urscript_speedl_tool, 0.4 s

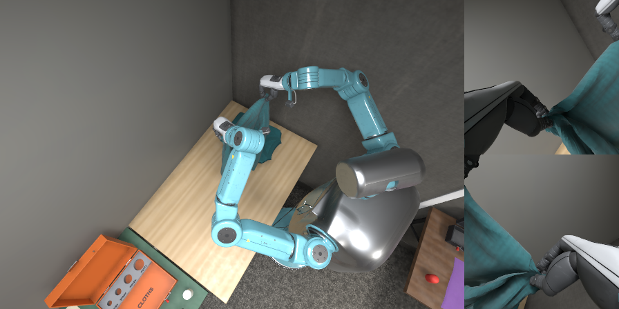R 114 749 607, -16 98 11, -81 -19 56, 0, tips 15 28 124, 20 43 123, 4 44 124. L -45 728 414, -13 98 14, 64 19 -74, 0, tips 16 -34 124, 22 -49 125, 4 -46 125. Base. Camera 1385, -2 91 42, 100 2 0

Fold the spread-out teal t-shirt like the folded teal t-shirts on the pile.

speedl(in_tool([-0.111, 0.023, -0.020, -0.39, -0.02, 0.04]), a=5) # right
rq_move(255) # right
set_thumb([0.000, 0.000, 0.000]) # right
set_index([0.000, 0.000, 0.000]) # right
set_middle([0.000, 0.000, 0.000]) # right
speedl(in_tool([0.107, -0.023, -0.021, 0.40, -0.01, -0.02]), a=5) # left
rq_move(255) # left
set_thumb([0.000, 0.000, 0.000]) # left
set_index([0.000, 0.000, 0.000]) # left
set_middle([0.000, 0.000, 0.000]) # left
set_base([0.000, 0.000, 0.000])
